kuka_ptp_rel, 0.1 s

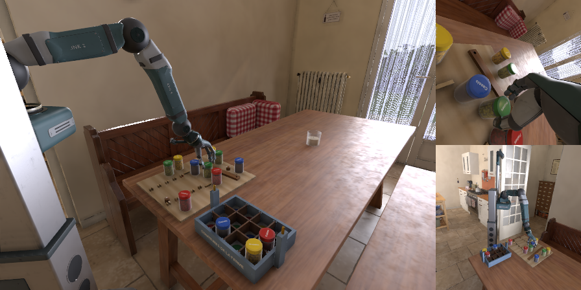R joints 55 70 92 -22 -23, 400 -488 824, -15 -20 -97, 80 -60 0, 52, tips 15 13 125, 24 80 125, 7 80 125. Torso joints 793. Base. Camera -525 -482 1303, 92 -6 -39, -7 -100 -2

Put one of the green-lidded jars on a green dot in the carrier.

PTP_REL {A1 0.00, A2 0.27, A3 -0.24, A4 -0.02, A5 0.00}
